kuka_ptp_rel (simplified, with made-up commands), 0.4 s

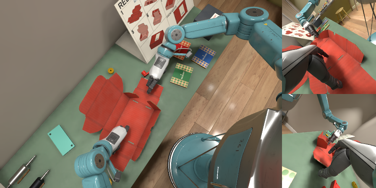R joints 62 56 -62 97 121 -53 -68, 490 -169 37, 4 36 -93, 11 93 36, 46, tips 16 4 124, 16 86 125, 6 44 74. L joints 68 30 -59 86 88 -74 -51, 519 85 13, 1 -1 -100, 7 100 -1, 66, tips 16 9 122, 16 -100 125, 6 -44 74. Torso joints 222. Base. Camera 417 109 770, 13 -29 -95, -91 -42 0

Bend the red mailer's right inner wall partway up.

R: PTP_REL {A1 0.73, A2 0.19, A3 -1.76, A4 -0.50, A5 1.91, A6 0.79, A7 -2.08}
R: GRIP(35.6)
R: SET_thumb({thumb_x 0.0, thumb_y 4.5, thumb_z 0.0})
R: SET_index({index_x 0.0, index_y -3.7, index_z -0.2})
R: SET_middle({middle_x 1.0, middle_y 0.8, middle_z 0.1})
L: GRIP(51.1)
